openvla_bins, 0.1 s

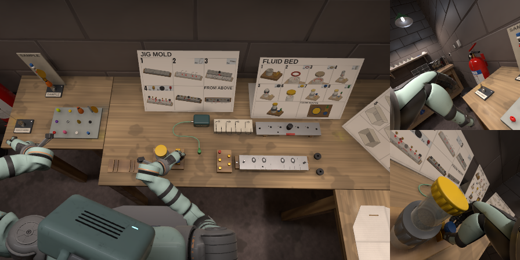R -76 127 1164, 16 25 96, 75 -66 4, 21, tips 13 22 104, 20 56 105, 4 54 105. L -651 48 1064, -26 -6 96, 93 27 26, 72, tips 13 3 105, 19 -82 106, 5 -82 105. Base. Camera 1187, 0 -38 -93

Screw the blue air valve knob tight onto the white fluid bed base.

128 127 126 128 126 122 71 128 127 128 128 129 128 128 129 128 128 128 128 128 128 128 229 128 128 128 128 128 128 128 128 128 128 128 128
